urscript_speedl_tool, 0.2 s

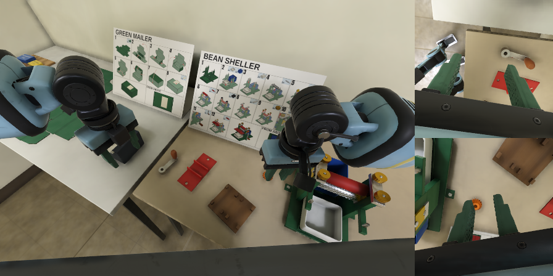R 174 399 206, 0 100 0, -100 0 -5, 28. L -217 375 258, -1 100 0, 55 1 83, 61. Base. Head -3 50. Camera 1347, 0 77 64, 100 0 0

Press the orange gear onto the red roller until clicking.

speedl(in_tool([-0.050, -0.027, 0.050, 0.00, 0.00, 0.00]), a=5) # right
rq_move(191) # right
speedl(in_tool([0.000, 0.000, 0.000, 0.00, 0.00, 0.00]), a=5) # left
rq_move(113) # left
set_base([0.000, 0.000, 0.00])
set_head([0.00, 0.00])
